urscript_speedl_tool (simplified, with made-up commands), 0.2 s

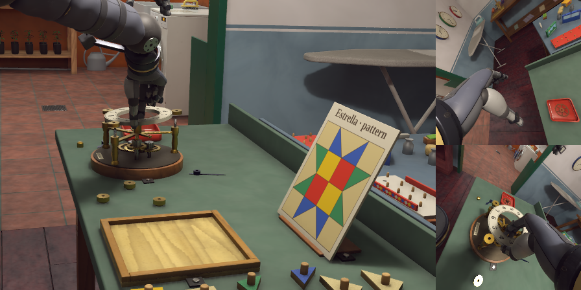R -154 311 1236, -5 100 5, 2 -5 100, 19, tips 15 28 124, 23 62 126, 7 63 125, -10 43 56, -22 42 51. L -175 120 1622, 0 100 0, -83 0 -56, 96, tips 15 12 123, 21 -106 124, 4 -106 125, -13 -107 122, -28 -104 102. Base. Camera 1230, 1 28 96, 100 -5 0

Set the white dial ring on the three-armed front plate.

right: speedl(in_tool([0.000, 0.004, 0.006, 0.01, 0.13, 0.14]), a=5)
right: rq_move(245)
right: set_thumb([0.000, 0.000, 0.000])
right: set_index([0.000, 0.000, 0.000])
right: set_middle([0.000, 0.000, 0.000])
right: set_ring([0.000, 0.000, 0.000])
right: set_little([0.000, 0.000, 0.000])
left: speedl(in_tool([0.000, 0.000, 0.000, 0.00, 0.00, 0.00]), a=5)
left: rq_move(0)
left: set_thumb([0.000, 0.000, 0.000])
left: set_index([0.000, 0.000, 0.000])
left: set_middle([0.000, 0.000, 0.000])
left: set_ring([0.000, 0.000, 0.000])
left: set_little([0.000, 0.000, 0.000])
set_base([0.000, 0.000, 0.00])
